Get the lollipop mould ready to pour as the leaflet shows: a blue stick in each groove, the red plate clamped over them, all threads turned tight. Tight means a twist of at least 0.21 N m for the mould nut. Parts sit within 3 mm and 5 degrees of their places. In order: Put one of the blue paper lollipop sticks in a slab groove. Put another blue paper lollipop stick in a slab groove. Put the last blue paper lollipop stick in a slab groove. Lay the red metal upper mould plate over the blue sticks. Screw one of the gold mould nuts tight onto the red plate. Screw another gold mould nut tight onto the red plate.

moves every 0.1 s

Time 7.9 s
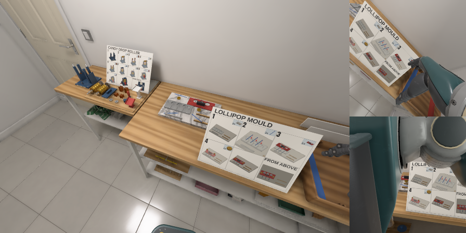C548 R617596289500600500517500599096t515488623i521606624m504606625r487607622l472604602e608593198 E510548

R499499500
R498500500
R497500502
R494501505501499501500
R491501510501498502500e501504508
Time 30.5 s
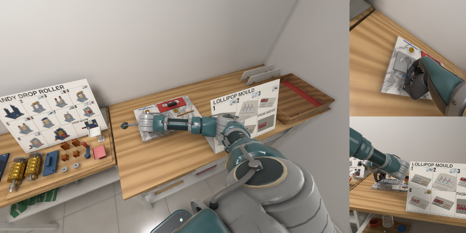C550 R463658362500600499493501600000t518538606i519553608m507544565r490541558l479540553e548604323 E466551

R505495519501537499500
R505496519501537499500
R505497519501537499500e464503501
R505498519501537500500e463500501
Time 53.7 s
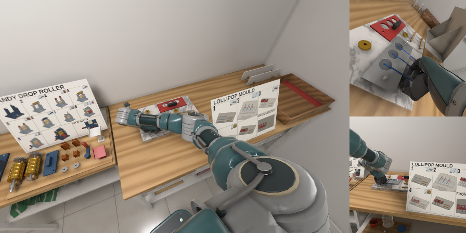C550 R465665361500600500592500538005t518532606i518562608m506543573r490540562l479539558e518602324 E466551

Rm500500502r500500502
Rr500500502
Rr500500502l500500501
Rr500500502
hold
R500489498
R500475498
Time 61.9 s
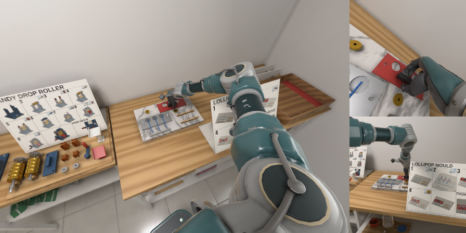C550 R492661411500600500460500592032t515523624i524570625m506570625r490540566l479539560e550564340 E466551

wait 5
Rt500505500i500495500m500495500
hold
Rt500505500i500495500m500495500
Rt500504500i500495500m500495500
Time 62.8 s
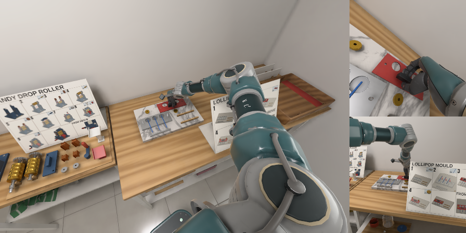C550 R492661411500600500460500592021t515529624i524565625m506565625r490540566l479539560e550564340 E466551

Rt500504500i500495500m500495500
Rt500504500i500494500m500495500
Rt500504500i500494500m500495500
Rt500499500i500494500m500495500
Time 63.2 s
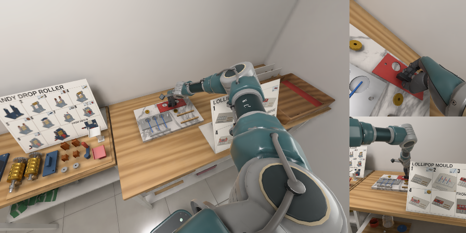C550 R492661411500600500460500592012t515532625i524558626m506559626r490540566l479539560e550564340 E466551

Ri500494500m500495500
Rt500505499i500497499m500498499
Rt501515496i499495497m500496497r500500498l500500498
Rt502523493i498492496m500493496r500500497
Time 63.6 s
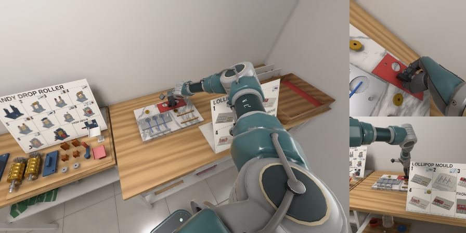C550 R492661411500600500460500592010t515532624i524557625m506557625r490540565l479539559e550564340 E466551

Rt502524492i497490496m500491496r500500497l501500497
Ri497489496m499491496r500500497
Rm499490495r500500497l501501497
Rr500500497
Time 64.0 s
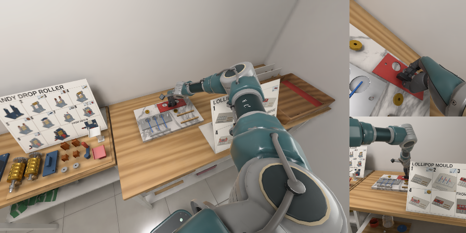C550 R492661411500600500460500592008t515534624i523557626m506557625r490540561l479540555e550564340 E466551

Rr500500497l500500498
R500495497r500501497l500500498
R498486495
R493479489500500500500r500501498l500501498
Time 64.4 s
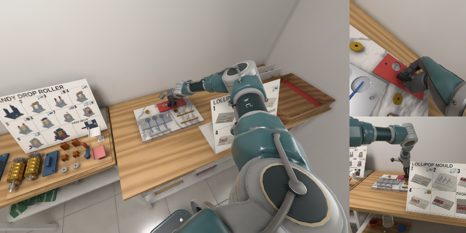C550 R492659410500600500460500592008t515534624i523557626m506557625r490541558l479540553e551563339 E466551

R485476477
R478477465
R473479460r500501499l500501499e505491500
R472484458e500493501
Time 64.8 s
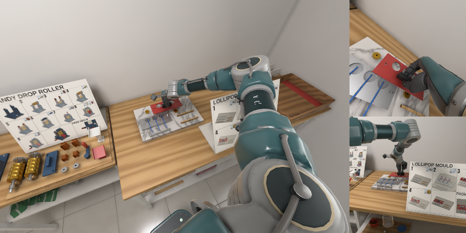C550 R482648396500600501460499592008t515534624i523557626m506557625r490541557l478541552e556558339 E466551

R471487457499500500500e495495502
R472490458r499501499
R473494461
R478501467
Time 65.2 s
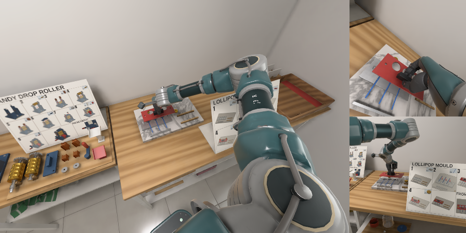C550 R472646380500600501461499592008t515534624i523557626m506557625r490542556l478541551e555558340 E466551

R486508479
R494511489
R499507496
hold
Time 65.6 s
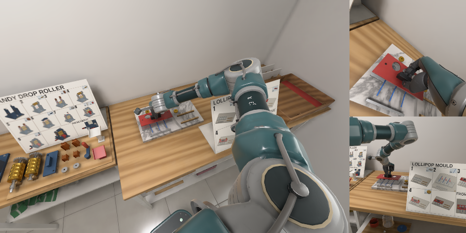C550 R470649376500600500461500592008t515534624i523557626m506557625r490542556l478541551e552561340 E466551

hold
hold
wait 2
R499499500
hold
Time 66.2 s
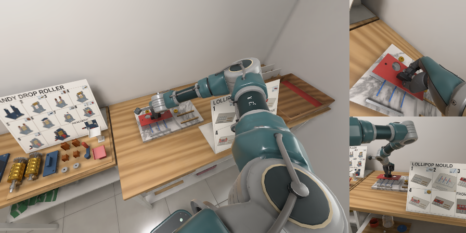C550 R469649377500600500460500592008t515534624i523557626m506557625r490542556l478541551e552561340 E466551

hold
hold
R500499498501500500500
R500501497502499501500
R499503497e500502500
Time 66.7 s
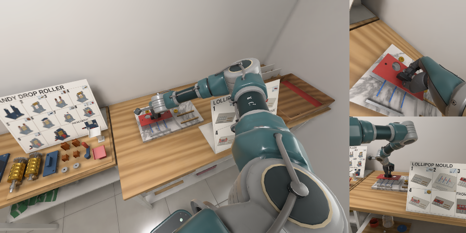C550 R469650377499600501460498592008t515534624i523557626m506557625r490542556l478541551e552561340 E466551

R499505497e496502501
R499504499501500500500e496501501
R500504499
R501505499
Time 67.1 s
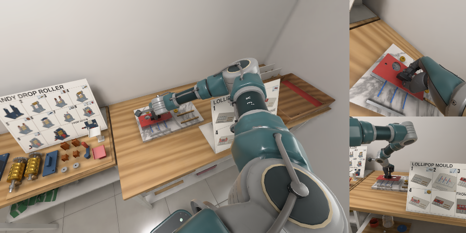C550 R469652376499600502460497591008t515534624i523557626m506557625r490542556l478541551e551561340 E466551

R501505498
R500505498
R500505498
R500505499
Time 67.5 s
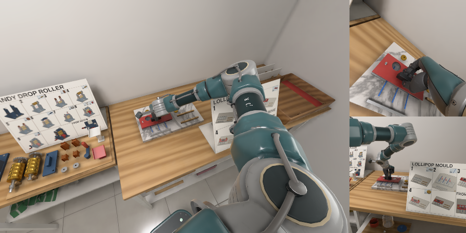C550 R469654376499600502460497592008t515534624i523557626m506557625r490542556l478541551e550563340 E466551

R500504499
R500504499
R500503499
hold
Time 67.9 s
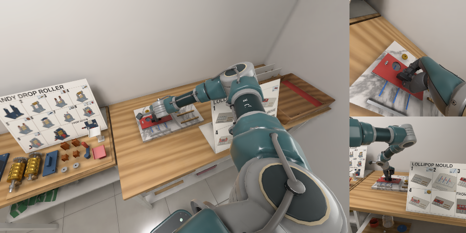C550 R469657377499600502460497591008t515534624i523557626m506557625r490542556l478541551e550564340 E466551

R500500498
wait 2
R500500498t501512496i499494498m500495498
Rt500501500i500499500m500499500
Rt500499500i500501500m500501500
Rt500498500i500501500m500501500
Rt500498500i500502500m500502500
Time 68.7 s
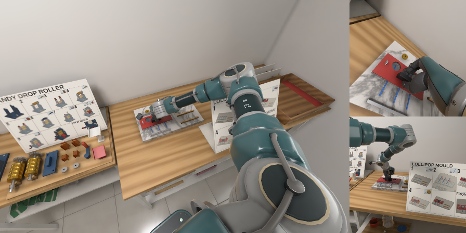C550 R469657377499600502460497592013t515531625i523559626m506559626r490542556l478541551e550564340 E466551

Rt500498500i500502500m500502500
Rt500493499i500509499m500508499r500498502l500499502
Rt500492499i500510499m500510499r500498506l500499503
Rt500494500m500508500l501497504
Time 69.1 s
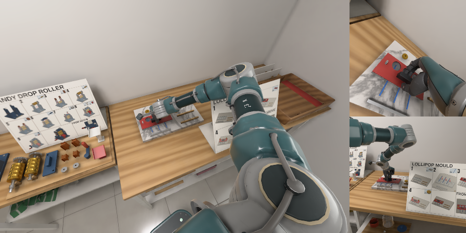C550 R469657376499600502460497592025t515526624i523567625m506566625r490541559l478541553e550564340 E466551

Rl501499505
Rr500500502
Rr500500502l500501503
Rr500500502l500500502
Rr500500502
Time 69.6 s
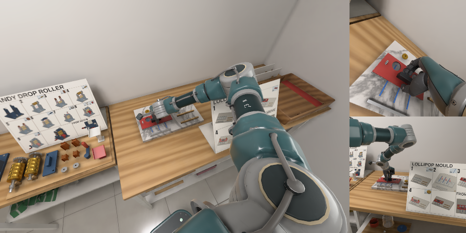C550 R469657376499600502460497592032t515523625i523570625m506570625r490540565l478539559e550564340 E466551

Rr500500502
Rl501500501
hold
R500495499t500497500i500503500m500503500
R499485499
R496477503500498500500
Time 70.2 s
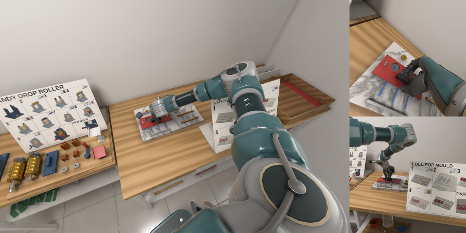C550 R469653377499600502459497591037t515521625i523573625m506573625r490540566l479539560e550563340 E466551

R489474512500493500500m500501500
R481482521499488499500e484485505
R473497530499485499500e469490506
R470510534499483499500e460501505
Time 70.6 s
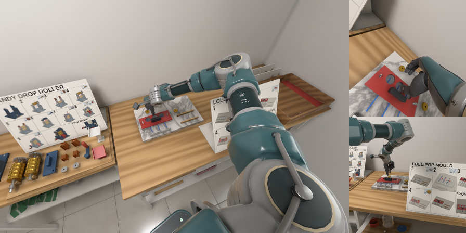C550 R460650386500600501444499583038t515520625i523573625m506573625r490540566l479539560e544558342 E466551

R473518532500484499500e456509503
R479519525501487500500
R488518515501492501500
R495515506
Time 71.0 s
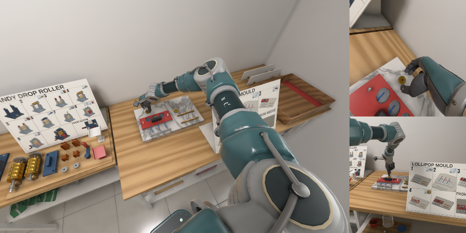C550 R453658395500600500431500573038t515520625i523573625m506573625r490540566l479539560e530562342 E466551

hold
hold
R500499498
hold
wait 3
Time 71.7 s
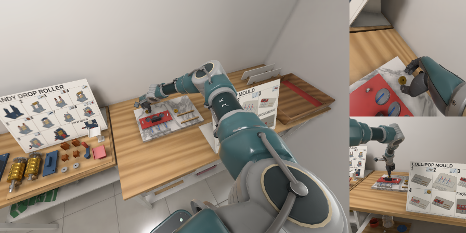C550 R453659396500600500431500573038t515520625i523573625m506573625r490540566l479539560e528564341 E466551

R500500496
hold
hold
hold
R501500497
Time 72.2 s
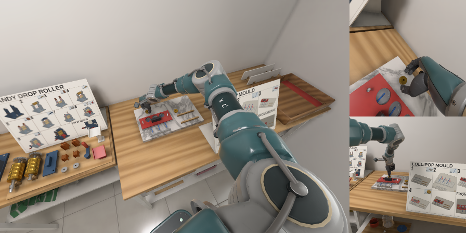C550 R453659396500600500431500573038t515520625i523573625m506573625r490540566l479539560e528564341 E466551

R501502496
R501503495
R500504495500499499500
R500505496
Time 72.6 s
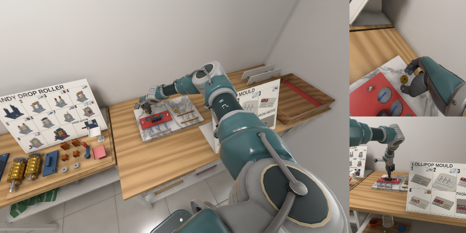C550 R453660395500600500431500573038t515520625i523573625m506573625r490540566l479539560e528565341 E466551

R500506497e499510498
R501506498e501512498
R502504498e500509499
Re500505499
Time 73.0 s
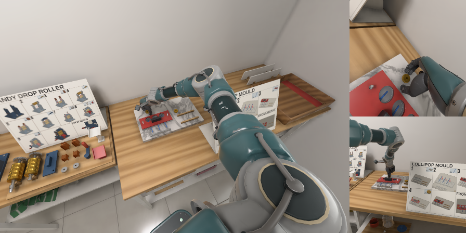C550 R453663395501600500431501572038t515520624i523573625m506573625r490540566l479539560e529568341 E466551

hold
hold
hold
Rt500505500i500495500m500494500
Ri500490500m500490500
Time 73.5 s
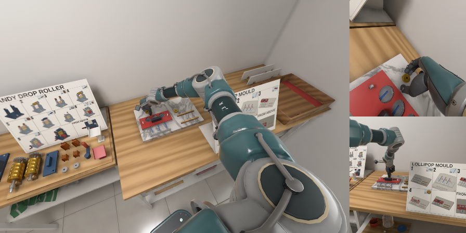C550 R453663395501600500431501572034t515521625i523571625m506570625r490540566l479539560e529568341 E466551

Rt500506500m500495500
Rt500506500i500496500m500495500
Rt500506500i500498500
Rt500507500i500498500
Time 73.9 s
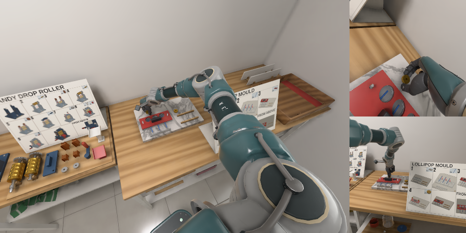C550 R453663395501600500431501572024t515525625i524564625m506564626r490540566l479539560e529568341 E466551

Rt501506499m500498499
Rt501511497i500496499m500496498r500500498l500500498
Rt501513496i499495498m500495497r500500497
Rt501512497l501500497
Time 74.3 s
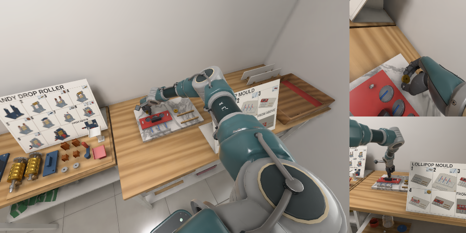C550 R453663395501600500431501572021t515527624i524563625m507563625r490540564l479539558e529568341 E466551

Rt501513496i499495498m499495498r500500497
Rr500500497l501501497
hold
Rt501512497r500500497l500500498
